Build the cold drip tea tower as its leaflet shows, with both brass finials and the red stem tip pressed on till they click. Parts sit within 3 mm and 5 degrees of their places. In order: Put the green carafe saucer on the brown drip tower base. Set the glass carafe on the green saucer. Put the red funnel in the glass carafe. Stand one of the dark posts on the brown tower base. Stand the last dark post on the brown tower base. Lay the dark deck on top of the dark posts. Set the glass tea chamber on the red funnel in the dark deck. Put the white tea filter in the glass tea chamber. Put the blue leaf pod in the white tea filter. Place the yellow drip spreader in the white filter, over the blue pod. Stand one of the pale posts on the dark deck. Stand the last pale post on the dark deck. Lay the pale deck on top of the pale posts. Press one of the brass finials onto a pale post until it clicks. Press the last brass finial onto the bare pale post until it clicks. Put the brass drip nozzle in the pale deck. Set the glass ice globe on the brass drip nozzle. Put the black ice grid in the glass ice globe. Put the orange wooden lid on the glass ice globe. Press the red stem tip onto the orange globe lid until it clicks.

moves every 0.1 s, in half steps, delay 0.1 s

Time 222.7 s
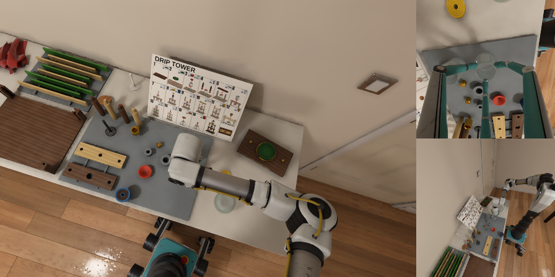C567 R503727304500600500419500441046t500472699i526515699m474514699e581644257

R498442499
R496444499
R496460499
hold
hold
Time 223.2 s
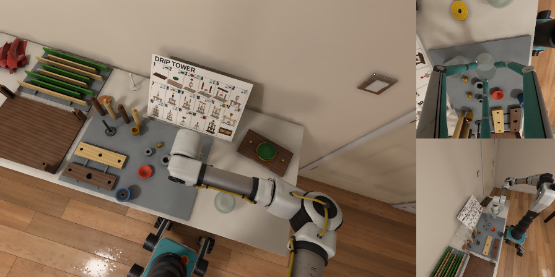C567 R503719304500600500419500441046t500472698i526515699m474514699e582641258

hold
hold
hold
R504474501
R511448504500502500500
R526414510500504500500e527448502
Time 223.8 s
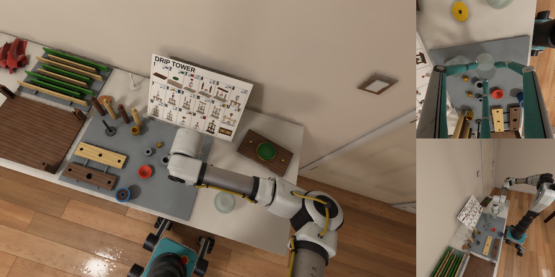C567 R503718304500600500419500441046t500472698i526515699m474514699e582640258

R540394513500506500500
R566396522500508500500
R591414532500510500500
R614450538500512500500
R628484545500514500500
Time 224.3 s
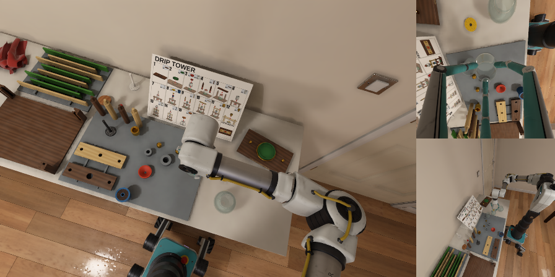C567 R512701307500600500417500444046t500472698i526515699m474515699e589630257

R633512545498514499500t500511498m518492495
R636526546498514499500
R635534546500516500500
R635536546500516500500
R635536546501516498500
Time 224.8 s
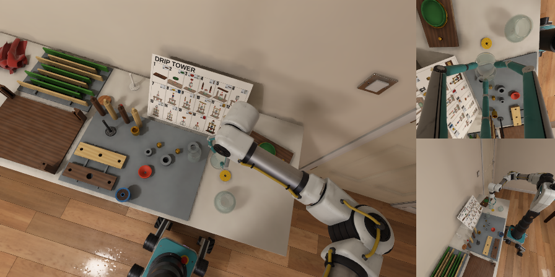C567 R538702316499600499412499452046t500471699i526515699m474515699e600628249

R636536546501514498500
R636536546501514498500
R636536546503514499500e514502486
R635534546503516499500e510498491
R635534546501516498500
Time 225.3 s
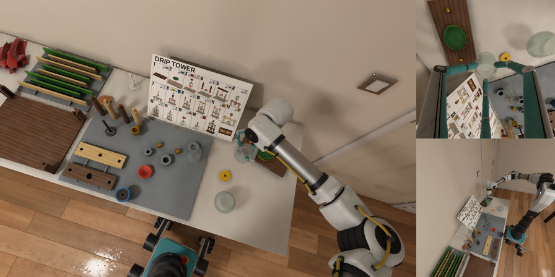C567 R565710326499600499408499461046t500471699i526515699m474515699e604629243

R629532544501514498500
R620530540500514500500
R595524531
R571518522503508499500
R542508513
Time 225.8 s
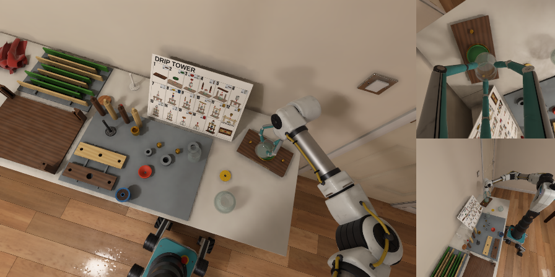C567 R589716334499600498405498470046t500471699i526515699m474515699e603629244

R521502506
R508498501501502498500i482492495m517491495
hold
hold
R496496499
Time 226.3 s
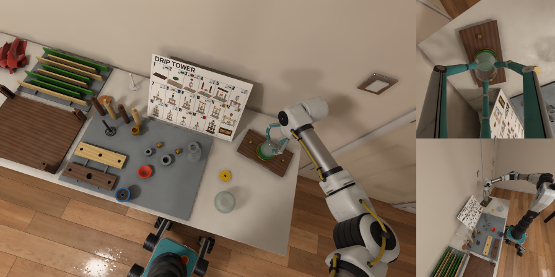C567 R595718336499600499404499472046t500472699i526515699m474515699e602630245

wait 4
R496496499
hold
hold
R494500498
R494504498
R494508498
R495510496
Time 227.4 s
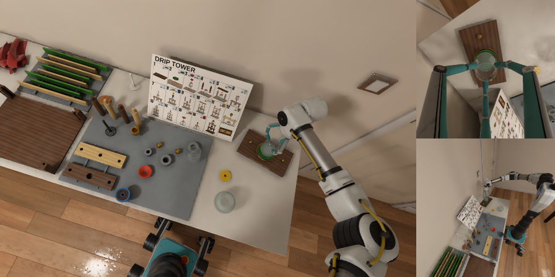C567 R595718336499600499404499472046t500472699i526515699m474515699e602630245

R495510496
R497510497
R496508499
R498508499
R496510499
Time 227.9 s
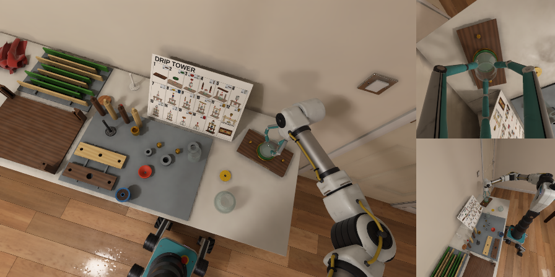C567 R595721336499600499404499472046t500472699i526515699m474515699e602631245

R496512499
hold
R496504499
hold
hold
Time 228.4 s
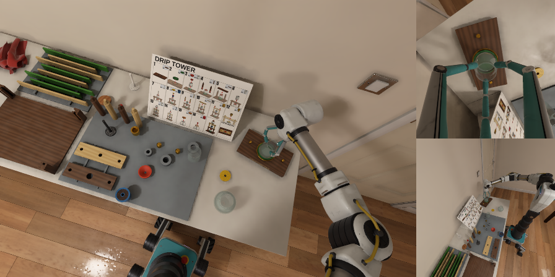C567 R594723336499600499404499473046t500472699i526515699m474515699e601633245

hold
R498496499
R498494499
R501494498
R503494499
R501496498
R501498498
R498500499
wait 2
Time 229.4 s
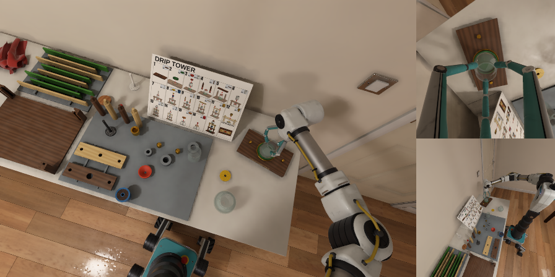C567 R595723336499600499404499473046t500472699i526515699m474515699e601633245

hold
Rt500505499i491495498m509496498
Rt500499500i500500501m500500501
Ri501500500m499500500
Rt500499500i501501500m499501500
Rt500498500i501501499m499501499
Rt500497500i502501500m498501500
Rt500491500i507504500m493504500
Rt500488500i509505500m490506500
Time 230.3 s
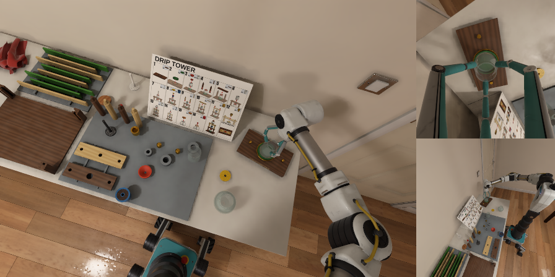C567 R595724336499600499404499472054t500467699i529517699m471517699e601633246

hold
Ri504502500
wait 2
R497484497
R497458497
R484428496
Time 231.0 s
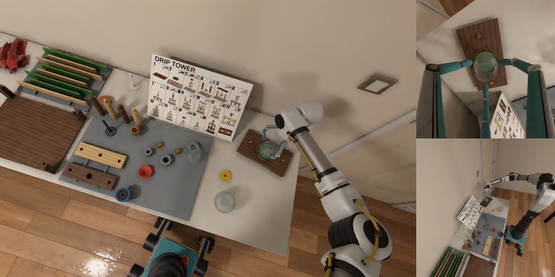C567 R595723336499600499404499472075t500456699i538522699m462522699e601633245

R464404493500502500500e519456494
R431408485500504500500
R394436476500508500500
R366470470500510500500
R352494468500512500500
